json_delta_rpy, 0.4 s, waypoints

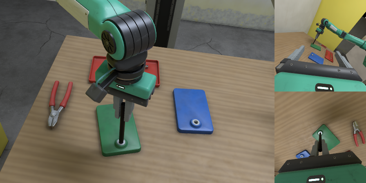R 754 -173 132, 0 0 -100, -37 -93 0, 11. L 655 271 239, 19 -98 -7, -93 -20 32, 110. Camera 1148 -179 613, -69 5 -72, -1 100 8

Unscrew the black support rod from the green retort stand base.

{"right": {"position": {"x": -0.1, "y": -0.9, "z": -2.0}, "rotation": {"roll": -0.6, "pitch": 0.2, "yaw": 45.4}, "grip": 0.00}, "left": {"position": {"x": 0.1, "y": -0.2, "z": -0.1}, "rotation": {"roll": 0.1, "pitch": 0.0, "yaw": 0.0}}}
